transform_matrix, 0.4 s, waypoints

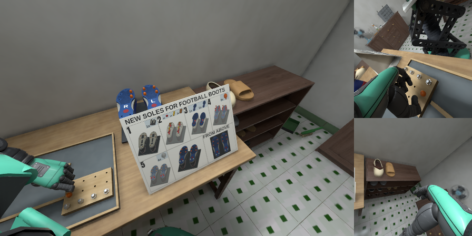R 480 -335 551, 0 0 -100, 100 0 0, 96, tips 15 -12 123, 21 106 124, 4 106 125, -13 107 122, -28 104 102. L 142 462 68, 0 1 -100, -20 98 1, 14, tips 17 -27 106, 17 -68 107, 6 -44 74, -10 -40 66, -21 -39 60. Base. Head 20 39. Camera 126 29 556, 66 27 -70, 34 -94 -4
right matrix: -0.002 1.000 -0.004 0.480 1.000 0.002 0.001 -0.335 0.001 -0.004 -1.000 0.551; gripper: 0.096; thumb: 0.015 -0.012 0.123; index: 0.021 0.106 0.124; middle: 0.004 0.106 0.125; ring: -0.013 0.107 0.122; little: -0.028 0.104 0.102
left matrix: -0.979 -0.202 0.004 0.142 -0.202 0.979 0.006 0.462 -0.005 0.005 -1.000 0.068; gripper: 0.014; thumb: 0.017 -0.027 0.106; index: 0.017 -0.068 0.107; middle: 0.006 -0.044 0.074; ring: -0.010 -0.040 0.066; little: -0.021 -0.039 0.060
base: 0.000 0.000 0.000
head: 0.349 0.681

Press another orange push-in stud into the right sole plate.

right matrix: -0.001 1.000 -0.001 0.481 1.000 0.001 0.000 -0.335 0.000 -0.001 -1.000 0.551
left matrix: -0.980 -0.199 -0.002 0.136 -0.199 0.980 0.006 0.462 0.001 0.006 -1.000 0.049; gripper: 0.015; thumb: 0.017 -0.026 0.107; ring: -0.010 -0.040 0.065; little: -0.021 -0.040 0.058
